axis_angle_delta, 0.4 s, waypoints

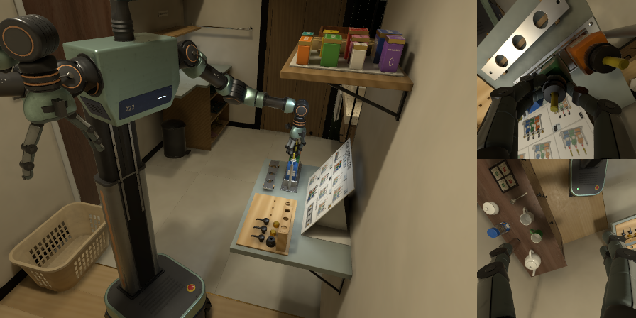R 332 -391 552, 0 0 -100, 0 100 0, 126, tips 0 -75 146, 12 74 147, -12 74 147. L 430 628 142, 0 0 -100, 37 93 0, 27, tips 0 21 146, 12 -22 147, -12 -24 147. Base. Camera 940 -649 882, -48 72 -51, 82 57 3

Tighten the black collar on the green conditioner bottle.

right position: -0.1 -0.2 -0.1; rotation: 0.99 0.15 0.03 0.1
left position: 0.1 0.0 0.5; rotation: 0.78 -0.40 -0.48 0.2; gripper: 2.5; thumb: 0.0 0.1 0.0; index: 0.0 -0.1 0.0; middle: 0.0 -0.1 0.0
base: 0.0 0.0 0.0
